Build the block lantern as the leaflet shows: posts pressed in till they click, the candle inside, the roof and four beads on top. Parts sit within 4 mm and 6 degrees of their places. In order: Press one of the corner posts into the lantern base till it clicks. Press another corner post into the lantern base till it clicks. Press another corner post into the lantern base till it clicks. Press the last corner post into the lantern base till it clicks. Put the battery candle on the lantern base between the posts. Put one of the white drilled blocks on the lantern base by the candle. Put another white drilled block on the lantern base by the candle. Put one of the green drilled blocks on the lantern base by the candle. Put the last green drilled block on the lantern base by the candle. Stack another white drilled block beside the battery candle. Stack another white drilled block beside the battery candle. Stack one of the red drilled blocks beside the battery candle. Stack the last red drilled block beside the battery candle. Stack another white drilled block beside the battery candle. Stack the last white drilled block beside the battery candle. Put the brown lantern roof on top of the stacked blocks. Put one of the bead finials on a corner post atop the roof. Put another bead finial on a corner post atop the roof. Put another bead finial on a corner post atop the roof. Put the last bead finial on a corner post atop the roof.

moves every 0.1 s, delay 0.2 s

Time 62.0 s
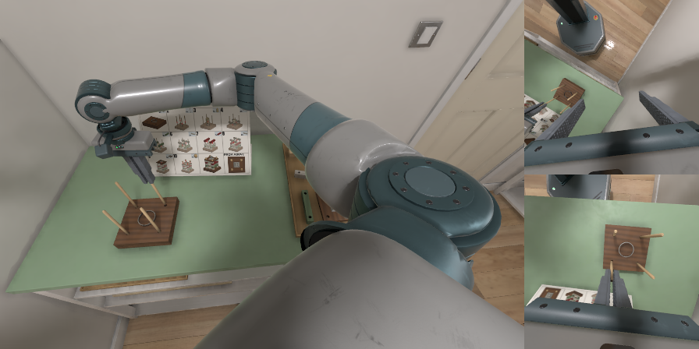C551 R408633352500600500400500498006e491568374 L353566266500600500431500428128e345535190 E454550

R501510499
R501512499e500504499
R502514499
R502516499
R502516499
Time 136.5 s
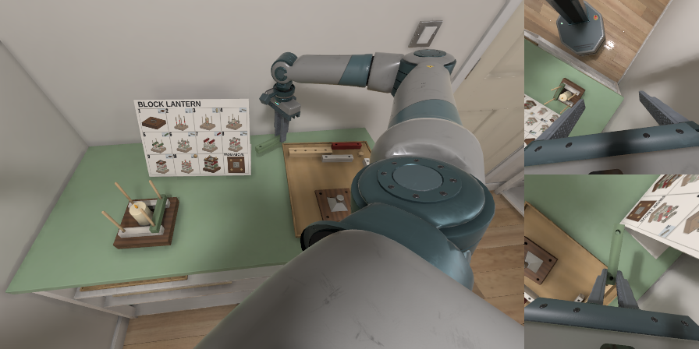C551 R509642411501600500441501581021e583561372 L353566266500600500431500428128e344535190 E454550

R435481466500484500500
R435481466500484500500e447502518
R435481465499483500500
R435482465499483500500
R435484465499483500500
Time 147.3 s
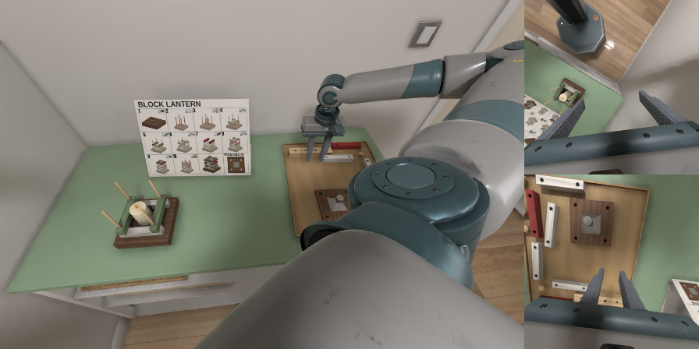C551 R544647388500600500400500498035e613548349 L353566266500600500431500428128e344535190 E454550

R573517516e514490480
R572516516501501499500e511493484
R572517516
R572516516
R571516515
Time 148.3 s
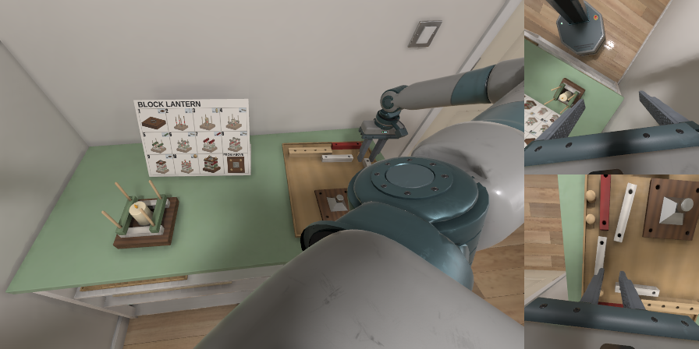C551 R599661402500600500400500500035e621543337 L352566266500600500431500428128e344535190 E454550

hold
hold
R502499499
R501499499500500500500
hold
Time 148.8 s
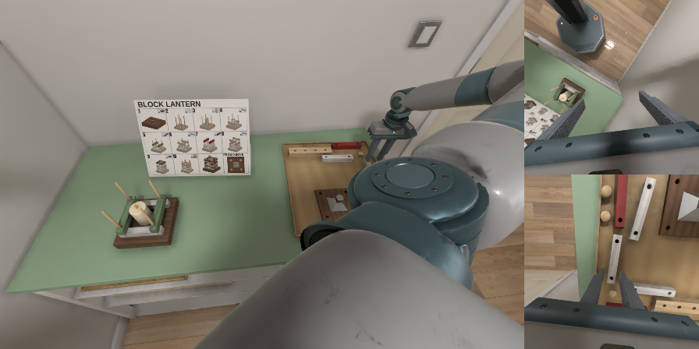C551 R607663404501600500400501500035e621544337 L352566266500600500431500428128e344535190 E454550

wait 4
R499498499
R498498498
hold
hold
R500499499
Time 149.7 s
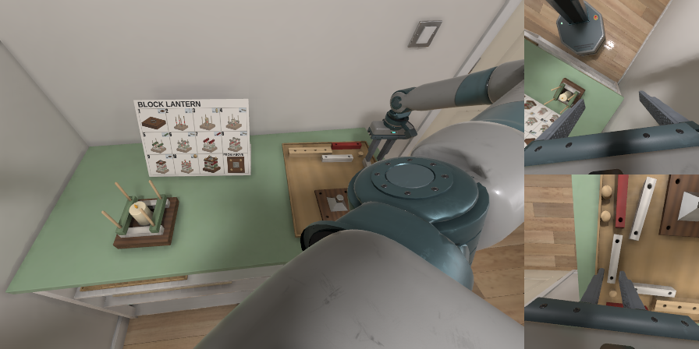C551 R607663404501600500400501500035e621544337 L352566266500600500431500428128e344535190 E454550

R500499499
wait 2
R499505499
R498512500500499501500
R499519500
R499522501
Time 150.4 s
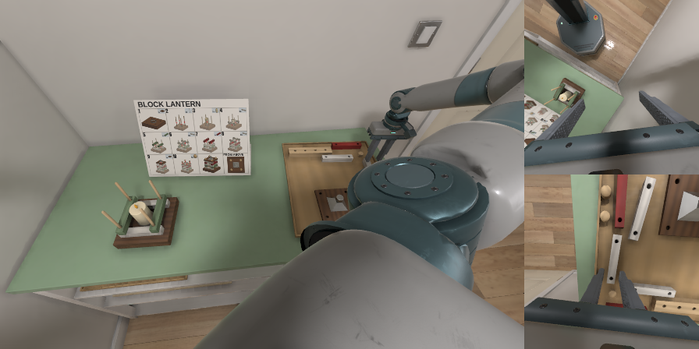C551 R606664404501600500400501500035e621544337 L352566266500600500431500428128e344535190 E454550

R499522499
R500518499e494509509
R500511498e497508505
R500505499
hold
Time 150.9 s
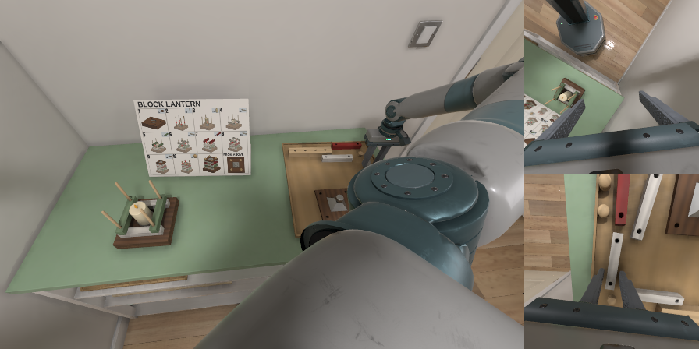C551 R606672404500600500400500500035e618547341 L352566266500600500431500428128e344535190 E454550

R500500499500500500465
R500499499
hold
hold
hold
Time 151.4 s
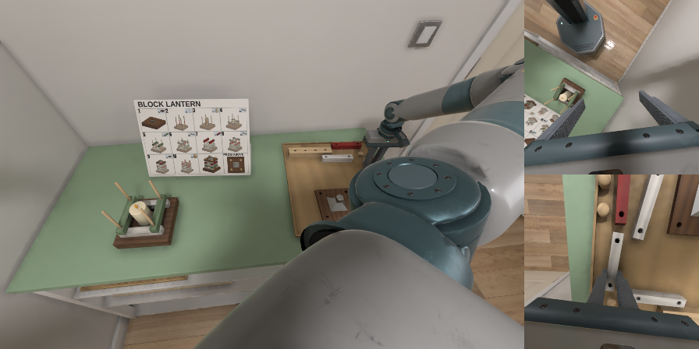C551 R606673404500600500400500500021e618549342 L352565266500600500431500428128e344535190 E454550

hold
R500488499
R499477498
R491464496500497500500
R480457492500493500500
R462460487500489500500
R446468482500486500500
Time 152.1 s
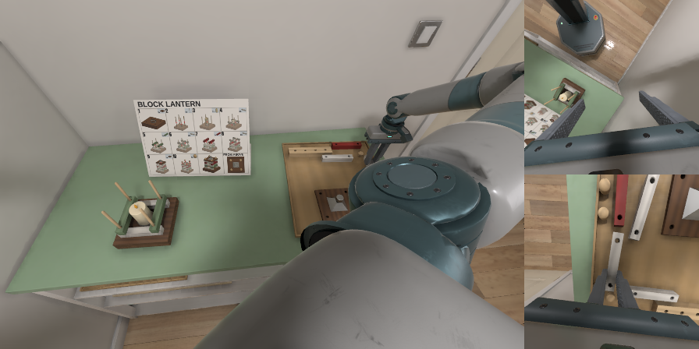C551 R605666404500600500400500498021e620546339 L352565266500600500431500428128e344535190 E454550

R435476479500485500500
R430480478500485500500e498500503
R429481477500485501500
R428481477500485501500
R428481477499484501500
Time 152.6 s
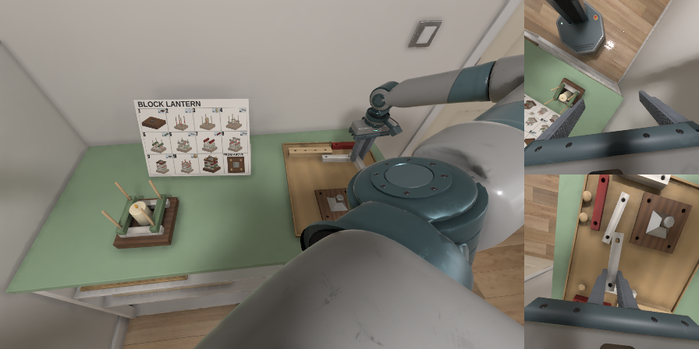C551 R583655397501600500402501480021e622542336 L352565266500600500431500428128e344535190 E454550

R428482476499484500500
R428482476499484500500
R428482476500485500500
R428482476500485500500
R429482476500485500500
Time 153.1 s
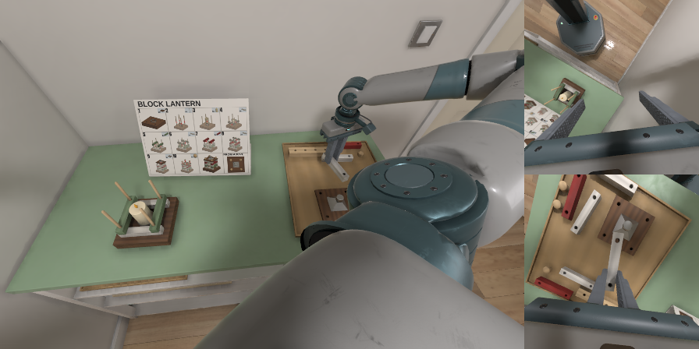C551 R555648388501600500409501459021e618544342 L352565266500600500431500428128e344535190 E454550

R428482477500485501500
R428482477500485501500
R428482477500485500500
R428482476499484500500
R429482476499484500500e444520542
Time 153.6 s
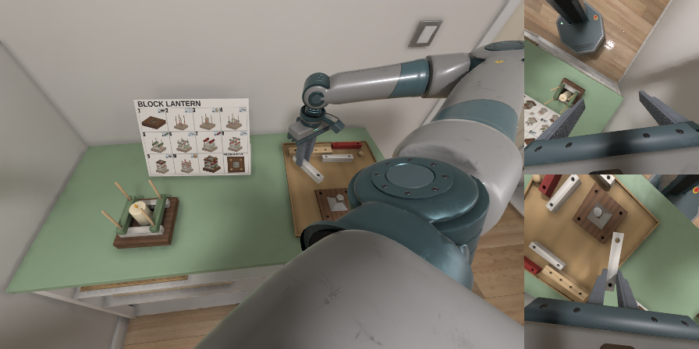C551 R526641379500600500419500442021e607551355 L353565266500600500431500428128e344535190 E454550

R428482476499485500500
R429481477500485500500
R428481477500485500500
R428482477500485500500
R428483476500485500500e421510529
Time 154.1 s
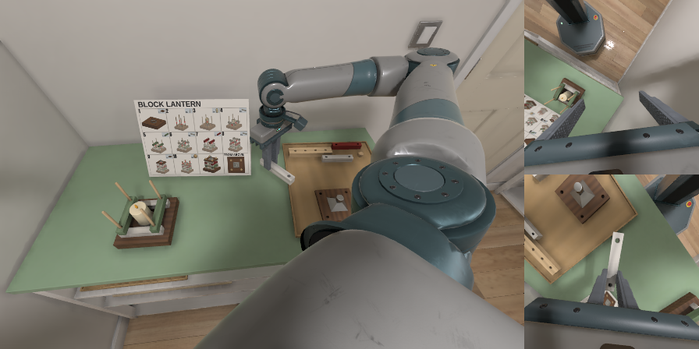C551 R498635370501600500433500426021e585560371 L353566266500600500431500428128e344535190 E454550

R428485476500484501500e420506524
R428486476500484501500
R428488476500484501500
R427490476500485501500
R427492476501485501500
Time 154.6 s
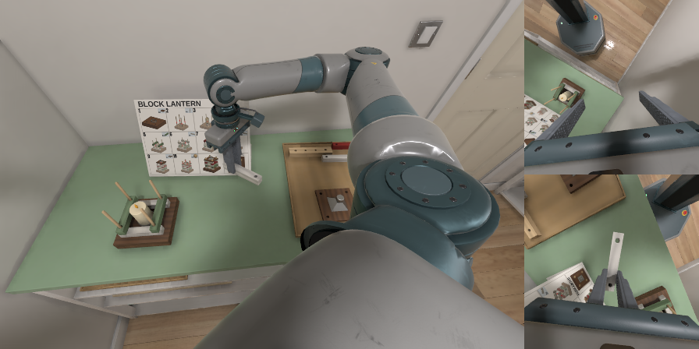C551 R470629361501600499450500413021e555564382 L353565266500600500431500428128e345535190 E454550

R427493476501485501500
R427495476501485500500
R427497476500485500500
R427498476500485501500
R427499476500484501500e424497481
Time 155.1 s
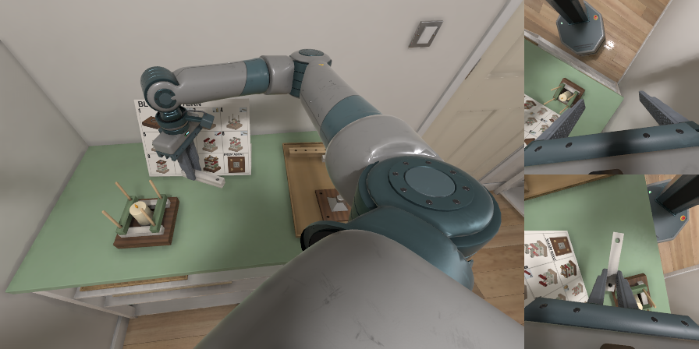C551 R441627352501600500469500405021e523565383 L353565266500600500431500428128e345535190 E454550

R427499477500484501500e426497477
R427499477500485501500e427495473
R427500477501485501500
R428499477501485502500
R434500479501486502500
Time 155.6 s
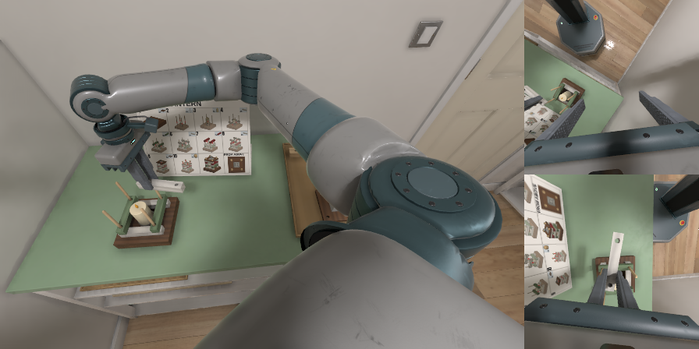C551 R412627343502600499490500401021e493565376 L353566266500600500431500428128e345535190 E454550

R442500482500488501500
R456500486500491501500
R470499491501493501500
R484499495
hold
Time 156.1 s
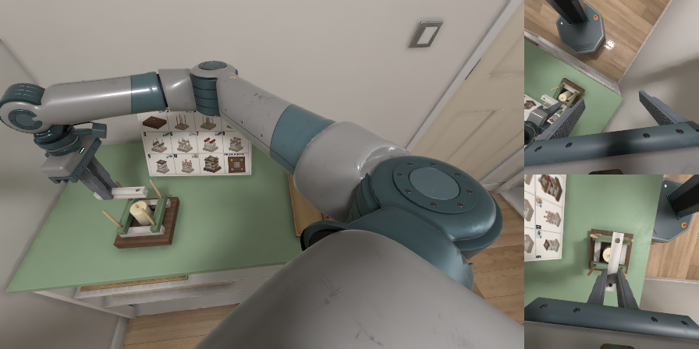C551 R388627335502600500507499400021e470564363 L353566266500600500431500428128e345535190 E454550

hold
hold
hold
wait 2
R503499501
hold
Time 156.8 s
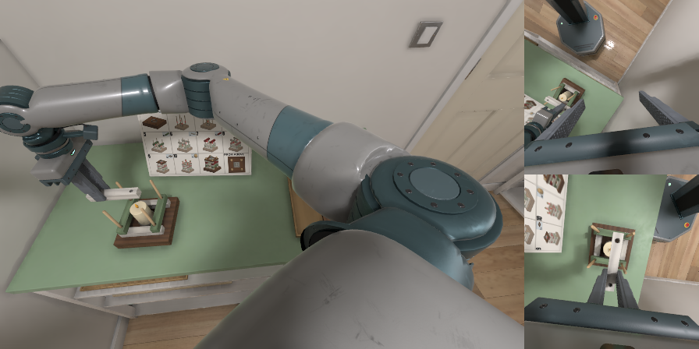C551 R385627334501600501509501400021e466563360 L353566266500600500431500428128e345535190 E454550

hold
hold
R502499500
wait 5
R507500491
R513500483499500500500
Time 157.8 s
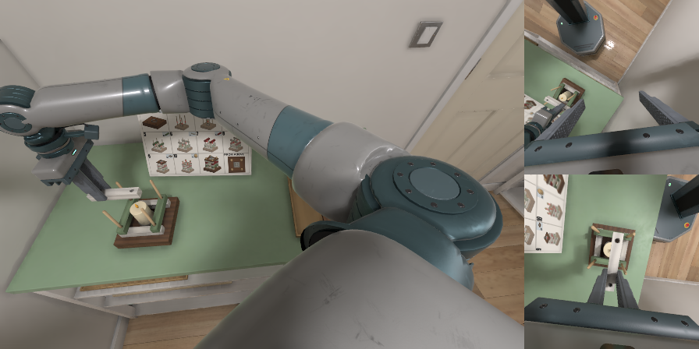C551 R385627335501600501509501400021e466563360 L353566266500600500431500428128e345535190 E454550

R518501476
R519502475499501500500
R515505480
R510508487
R505509494499500500500
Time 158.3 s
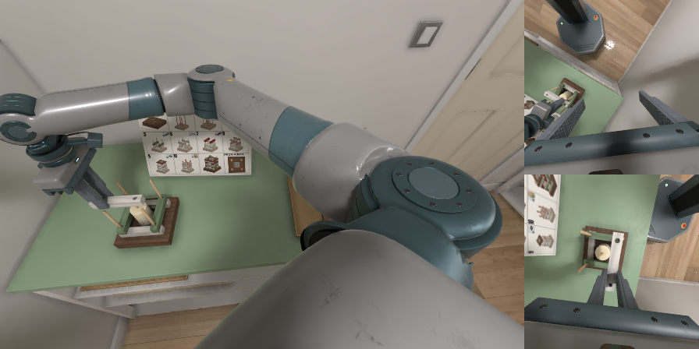C551 R390628328500600500509500400021e468565361 L353566266500600500431500428128e345535190 E454550

R503509498
R502506499
hold
hold
hold
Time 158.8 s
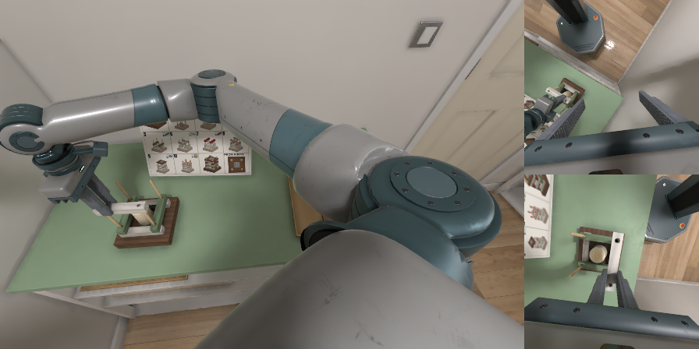C551 R392631326501600499509499400021e469568361 L353566266500600500431500428128e345535190 E454550

R501508500e499501499
R501517500e499507498
R501530500
R501538500
R501541500
R501539500
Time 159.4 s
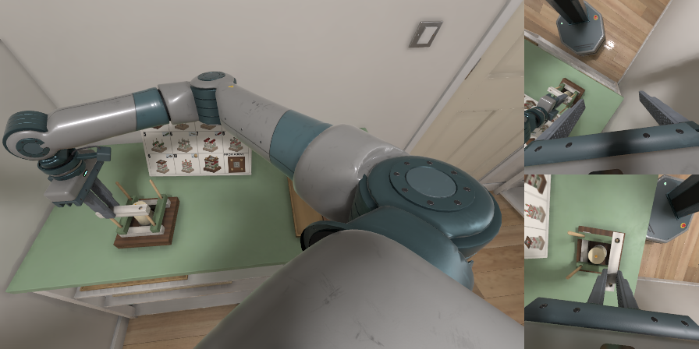C551 R391635326501600499509499400021e469569361 L353565266500600500431500428128e345535190 E454550

R501531499
R501524499
R501517500
R501512500
R501508500
